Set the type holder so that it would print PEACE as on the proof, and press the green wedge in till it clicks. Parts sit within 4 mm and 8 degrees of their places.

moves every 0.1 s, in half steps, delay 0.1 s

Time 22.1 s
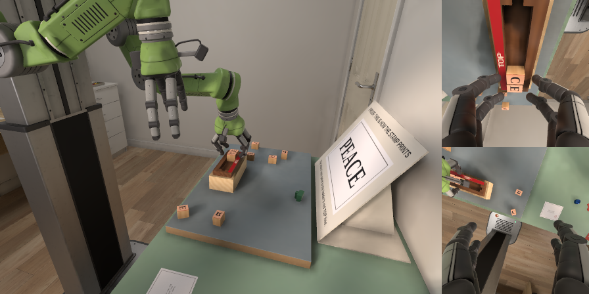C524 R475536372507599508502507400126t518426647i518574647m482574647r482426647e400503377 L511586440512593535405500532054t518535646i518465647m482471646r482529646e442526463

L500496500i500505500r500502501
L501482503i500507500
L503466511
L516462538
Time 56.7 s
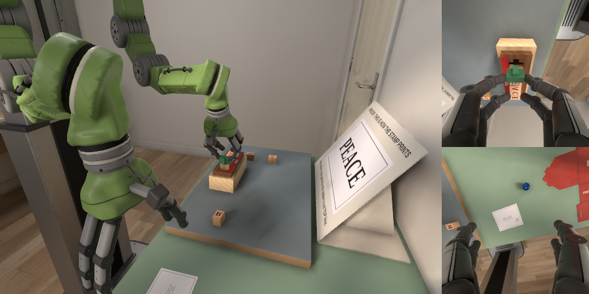C524 R470571319510599502444507417126t518426647i518574647m482574647r482426647e408518370 L504579420513592537406500533027t519521647i518478647m482484646r482517646e445521455

Lt500495498i500508498m500503499r500497499
L499506502499500502500t500493498i500511497m500505499r500495499
L498516503497498501500t500491497i500514495m500508497r500492497
L500522504497498501500i500514496
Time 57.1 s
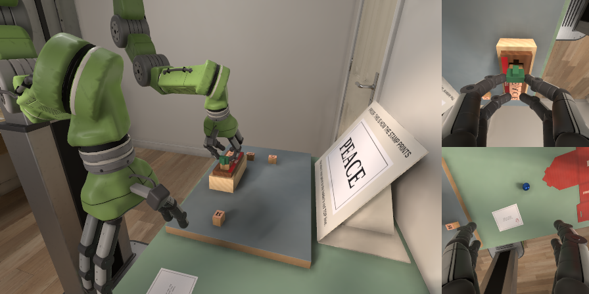C524 R470571318510599502444507417126t518426647i518574647m482574647r482426647e408518370 L504580420512592537405500533026t519520646i518479647m482488644r482513644e445522455

L500520504t500492498i500511497m500502500r500498500
L498514503t500494498i500509497m500497501r500503501
L499510502498500499500t500495499i500507498m500495502r500505502
L497506501t500496499i500506499m500494502r500506502
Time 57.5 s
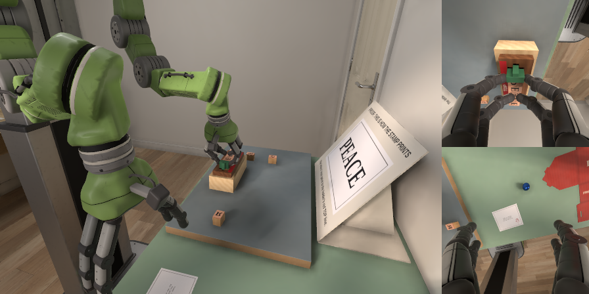C524 R470571318510599502444507417126t518426647i518574647m482574647r482426647e408518370 L504584420512593536405500532025t519520646i518479646m482491643r482510643e445523455

L495502504t500497499i500504499m500495502r500505502
L493502503m500496501r500504501
L493502503i500504499
Li500506499m500499500r500501500
